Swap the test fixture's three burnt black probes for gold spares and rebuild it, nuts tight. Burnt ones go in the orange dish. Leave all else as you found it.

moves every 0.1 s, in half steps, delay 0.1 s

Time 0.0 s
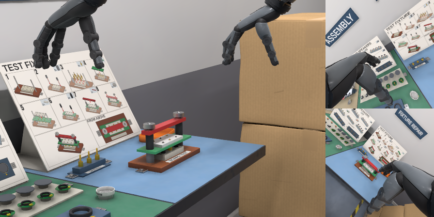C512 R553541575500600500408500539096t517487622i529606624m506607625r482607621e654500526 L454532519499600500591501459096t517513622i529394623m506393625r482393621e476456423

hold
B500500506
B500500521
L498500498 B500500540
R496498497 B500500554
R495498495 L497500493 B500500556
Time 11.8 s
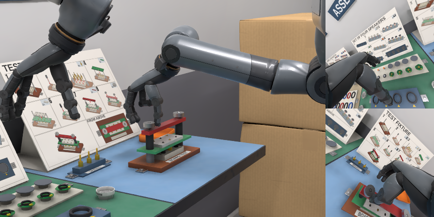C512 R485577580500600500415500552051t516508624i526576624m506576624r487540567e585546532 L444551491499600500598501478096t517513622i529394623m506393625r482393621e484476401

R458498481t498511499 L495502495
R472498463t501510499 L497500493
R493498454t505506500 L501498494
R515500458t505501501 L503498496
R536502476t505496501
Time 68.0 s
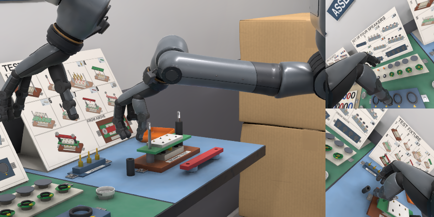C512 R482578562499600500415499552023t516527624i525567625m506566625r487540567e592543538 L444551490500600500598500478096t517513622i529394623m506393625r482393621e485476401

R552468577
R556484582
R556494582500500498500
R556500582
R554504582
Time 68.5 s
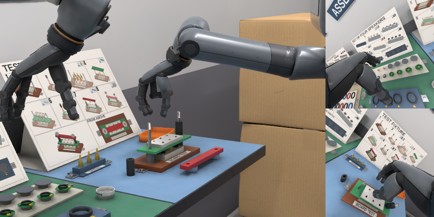C512 R496572584500600500414500552031t516523624i526570625m506570625r487540567e603537546 L444551491500600500598500478096t517513622i529394623m506393625r482393621e485476401

R551510575
R546516566
R531520546
R517520523
R507510509
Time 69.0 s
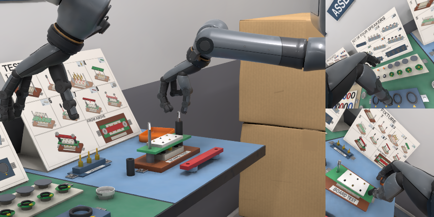C512 R508576601500600500414500552031t516523624i526570625m506570625r487540567e608534548 L444551491500600500598500478096t517513622i529394623m506393625r482393621e485476401

hold
R500500500
hold
R500502498
R502510498
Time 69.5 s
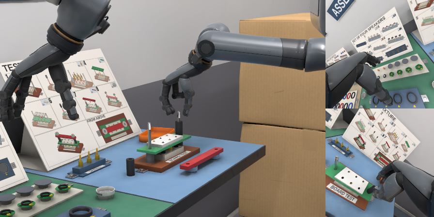C512 R508577602500600500415500552031t516523624i526570625m506570625r487540567e608534548 L444551491500600500598500478096t517513622i529394623m506393625r482393621e485476401

R505522497
R502540498
R502550500t501505500i500497500m500497500
R500542500t501508500i500495500m500495500
R500530500m500495500
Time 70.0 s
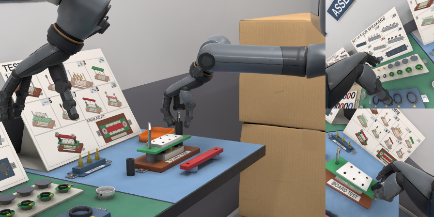C512 R509587601500600500415500552025t517526624i525568625m506568625r487540567e607536546 L444551491500600500598500478096t517513622i529394623m506393625r482393621e485476401

R500516498t500506500i500495500m500495500
Rt500505500i500495500m500495500
Rt500502500i500495500m500495500
Rt500499500i500495500m500495500
Rt500502499i500499500m500499500
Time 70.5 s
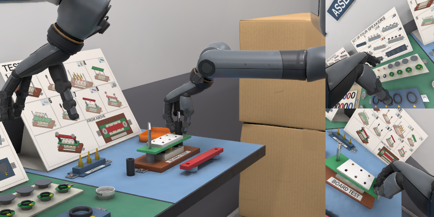C512 R509589601500600500415500552014t517531624i525562625m506561625r487540567e607536545 L444551491500600500598500478096t517513622i529394623m506393625r482393621e485476401

Rt500508498i500498499m500498499r500500499
Rt501514496i500497498m500497498r500500497
Rt501516495i500494498m500495497
Rm500494497r500500497
Rt502513496r500500497
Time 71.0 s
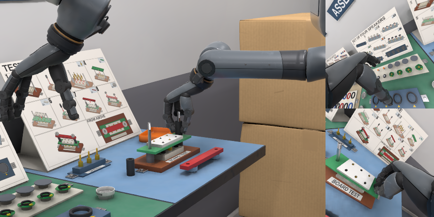C512 R509589601500600500415500552011t517533623i525561624m506561624r487540564e607536545 L444551491500600500598500478096t517513622i529394623m506393625r482393621e485476401

R500496502r500500497
R500486502r500500497
R500472500r500500497
R500454500
R500440500t501513496r500501498
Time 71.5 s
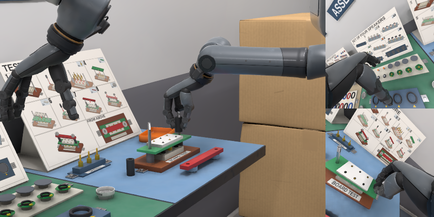C512 R509583601500600500415500552011t517533623i525561624m506561624r487540559e608535546 L444551491500600500598500478096t517513622i529394623m506393625r482393621e485476401

R500432500
R502434502
R507450505r500501499
R515466510
R531484521
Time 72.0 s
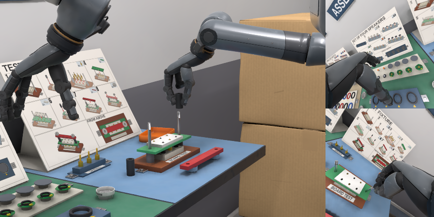C512 R510568602500600500415500552011t517533623i525561624m506561624r487542558e610532550 L444551491500600500598500478096t517513622i529394623m506393625r482393621e485476401

R546498532r500501499
R547520532
R540542529
R529570521
R518590515
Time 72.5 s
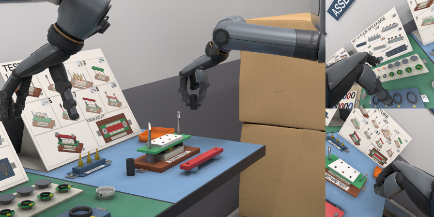C512 R521577610500600500415500552011t517533623i525561624m506561624r486543557e615530548 L444551491500600500598500478096t517513622i529394623m506393625r482393621e485476401

R511596508
R506590503
R502572500
R500552498
R500532498
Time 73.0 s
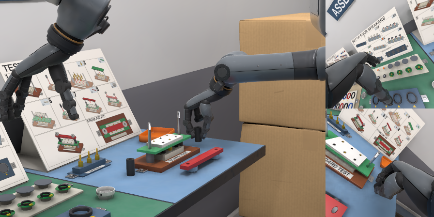C512 R523598611500600500415500552011t517533623i525561624m506561624r486543557e612535545 L444551491500600500598500478096t517513622i529394623m506393625r482393621e485476401

R500516500
R500506500
hold
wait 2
Rt501506498i500497499m500497499
Rt500499500i500499500m500499500
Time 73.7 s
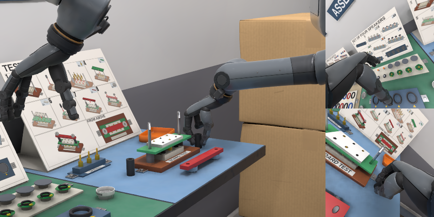C512 R523601611500600500415500552011t517533623i525561624m506561624r486543557e611535544 L444551491500600500598500478096t517513622i529394623m506393625r482393621e485476401

Ri500501500m500501500
Rt500499500i500502500m500502500
Rt500499500i500503500m500503500
Rt500498500i500503500m500503500
Rt500497500i500503500m500503500
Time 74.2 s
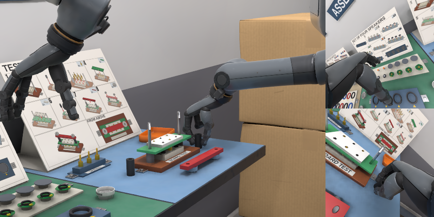C512 R523601611500600500415500552016t516531624i525564625m506564625r486543557e611535544 L444551491500600500598500478096t517513622i529394623m506393625r482393621e485476401

Rr500499503
Rt500498500r500499505
Ri500501500r500499505
R500494500r500499506
R500486500r500499505
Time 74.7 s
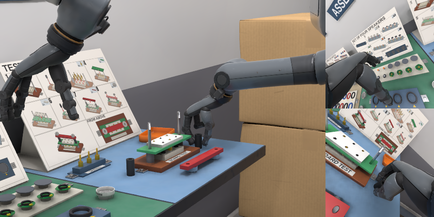C512 R523601611500600500415500552022t516528623i525566625m506566625r487541561e611535544 L444551491500600500598500478096t517513622i529394623m506393625r482393621e485476401

R500472500r500499504
R500456500
R500438500r500500501
R500422498
R493418491
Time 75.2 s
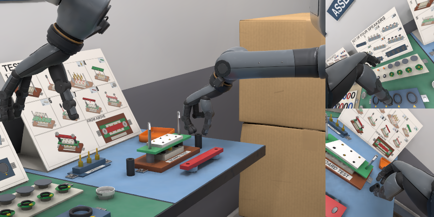C512 R523589611500600500415500552022t516528623i525567625m506566625r487540566e615532546 L444551491500600500598500478096t517513622i529394623m506393625r482393621e485476401

R480428476
R462446459t500494500i501505500m500505500
R445468442t500488500i501511500m500511500
R438486433t501484500i501516500m500516500
R434498431t501482500i502518500m500518500
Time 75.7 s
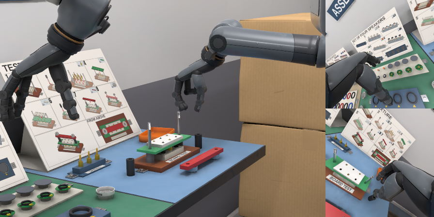C512 R513574601500600500415500552036t516521624i526573625m506573625r487540566e611534546 L444551491500600500598500478096t517513622i529394623m506393625r482393621e485476401

R440512434
R448524443t500492500
R464532460
R481532481
R493524493
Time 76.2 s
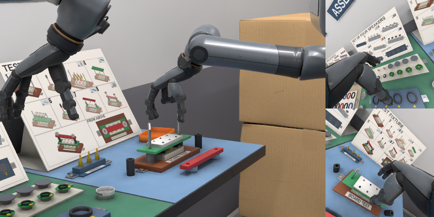C512 R500579586501600500415500552067t517505624i527589625m506589625r487540566e604539542 L444551491500600500598500478096t517513622i529394623m506393625r482393621e485476401

hold
hold
hold
hold
R500512500
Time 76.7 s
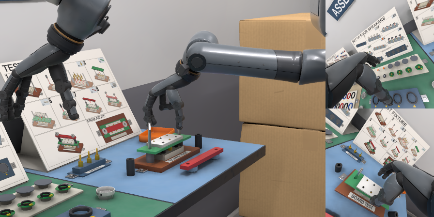C512 R499581586500600500415500552067t517505624i527589625m506589625r487540566e604539542 L444551491500600500598500478096t517513622i529394623m506393625r482393621e485476401

R500528500
R500542500500500502500
R500552500t500503500i500497500m500497500
R502546500t500505500i499495500m500495500
R500530498i499495500m500495500
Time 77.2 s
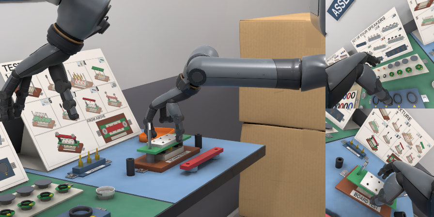C512 R499592586499600500415500552063t517507624i527586625m506586625r487540566e603540539 L444551491500600500598500478096t517513622i529394623m506393625r482393621e485476401

R500514498t500504500i499495500m500495500
R500504500t500504500i500495500m500495500
Rt500504500i500495500m500495500
Rt500504500i500495500m500495500
Rt500502500i500499500m500499500
Rt500508500i500496500m500496499r500500499
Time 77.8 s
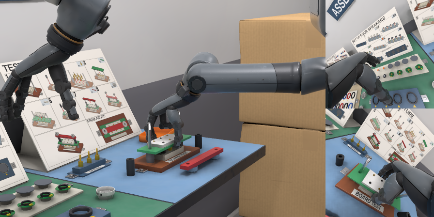C512 R499594586499600500415499552053t517511624i527581625m506581625r487540566e603541539 L444551491500600500598500478096t517513622i529394623m506393625r482393621e485476401

Rt501514498i500494499m500494498r500500497
Rt501516498i499492499m500492498
Rt501516498i499491499m500491498r500500497
Rr500500497
R502496500i499491499
R502486500r500500497
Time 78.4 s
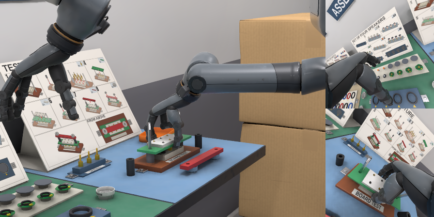C512 R499594586499600500415499552051t517513624i527580624m506581624r487540562e603541539 L444551491500600500598500478096t517513622i529394623m506393625r482393621e485476401

R500470500
R500448498r500500497
R502432498
R500426500
R502428498r500501499
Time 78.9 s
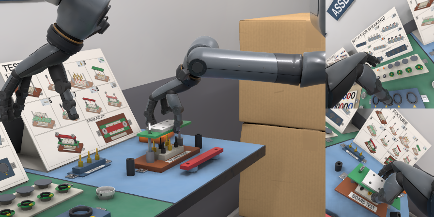C512 R499580586499600500415499552051t517513624i527580624m506580624r487540558e604539542 L444551491500600500598500478096t517513622i529394623m506393625r482393621e485476401

R514442490
R531464481
R556482467t501516498r500501499
R574498453
R577522450
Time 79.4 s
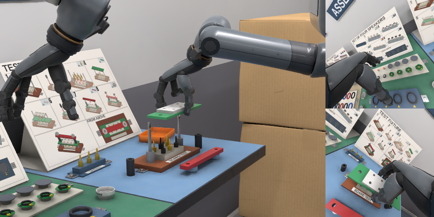C512 R511572579499600500415499552051t517513624i527580624m506580624r487542557e616537537 L444552491500600500598500478096t517513622i529394623m506393625r482393621e485476401

R570548455
R550578468
R528596480 L498502498
R511588492 L498502500
R505568497
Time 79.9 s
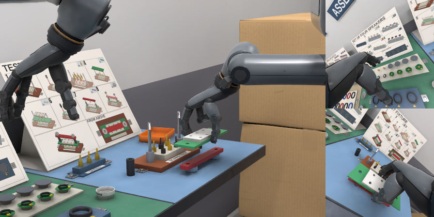C512 R522592572499600500415499552051t517513624i527580624m506580624r487542557e625536524 L444552490500600500598500478096t517513622i529394623m506393625r482393621e485476401

R502542498
R502520498
R502506500
hold
hold
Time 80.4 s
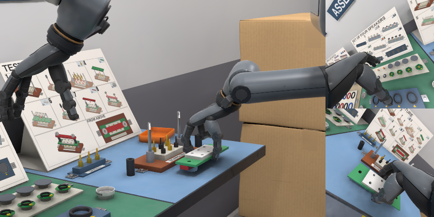C512 R523598571499600500415499552051t517513624i527580624m506580624r487542557e624537523 L444552490500600500598500478096t517513622i529394623m506393625r482393621e485476401

hold
R500500500t501508500i500496500m500496500
Rt500499500i500499500m500499500
Ri500501500m500501500
Rt500499500i500502500m500502500
Rt500499500i500503500m500503500
Rt500498500i500503500m500503500
Rt500497500
Rt500498500
R500488500i500501500m500501500r500499504
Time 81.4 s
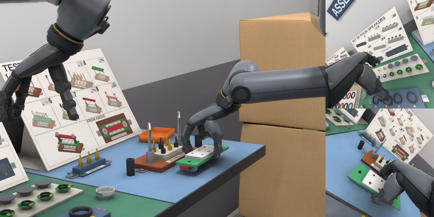C512 R523598571499600500415499552059t517508624i527584624m506584625r487542557e624537523 L444552490500600500598500478096t517513622i529394623m506393625r482393621e485476401

R500468500r500499505
R494452501t500501500r500499505
R481448503502502502500r500499506
R458456507501500504500t500506500i499494500m500494500r500499506
R431472513503500505500t500511500i499488500m500489500
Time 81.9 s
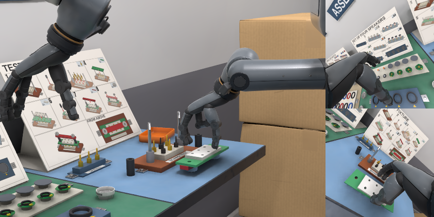C512 R520588572498600501415498553060t517508624i527585624m506585625r487540564e623537526 L444551490500600500598500478096t517513622i529394623m506393625r482393621e485476401

R418486517505500505500t500512500i499488500m500488500r500500502
R420496517505500507500t500511500i499488500m500488500
R435500516t500510500i499488500m500488500 L500500500
R456502509501500504500t500510500i499490500m500490500
R477502504t500509500i500495500m500495500 L502498500
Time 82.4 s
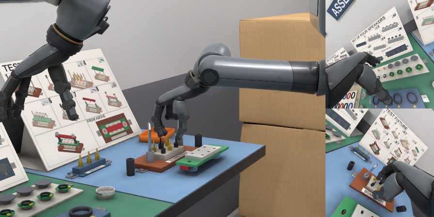C512 R500586576494600504415493552026t517524624i525566625m506567625r487540567e607543531 L443552490500600500598500478096t517513622i529394623m506393625r482393621e485476401

R492502501502500502500t500504500i500497500m500497500
Ri500499500m500499500
Rt501504499i500497499m500496499r500500499
Rt500502500i500499500m500499500r500501500
Rr500501500
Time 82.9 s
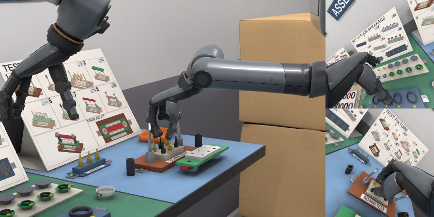C512 R498586577492600504415491552014t517531623i525561624m506561624r487540566e606543531 L444551491500600500598500478096t517513622i529394623m506393625r482393621e485476401

Ri500501500r500500501e486512471
Ri500501500e474522449
Rr500499500e471520445
Re470516450
hold
